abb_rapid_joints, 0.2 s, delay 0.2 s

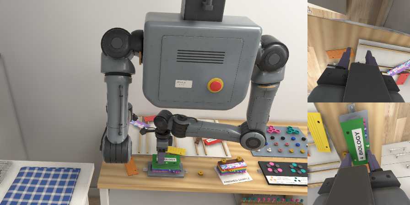R joints -1 10 -77 104 13 -94 154, 139 74 846, 0 0 -100, -100 0 0, 49. L joints -31 -1 1 120 32 -89 57, 242 289 849, 0 0 -100, 100 0 0, 47. Torso joints 559. Base. Camera -809 143 1692, 86 -2 -51, 0 -100 5
T_ROB_R: MoveAbsJ [-1.0,9.8,-77.2,103.5,13.5,-93.8,153.8], vmax, fine, tool0;
T_ROB_R: g_MoveTo 49.2;
T_ROB_L: MoveAbsJ [-30.7,-1.0,0.7,119.8,32.3,-88.9,56.5], vmax, fine, tool0;
T_ROB_L: g_MoveTo 47.2;
Set_torso [558.6];
Set_base [0.0,0.0,0.0];

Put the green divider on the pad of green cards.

T_ROB_R: MoveAbsJ [-1.5,9.6,-76.9,101.6,13.6,-91.9,153.4], vmax, fine, tool0;
T_ROB_R: g_MoveTo 44.1;
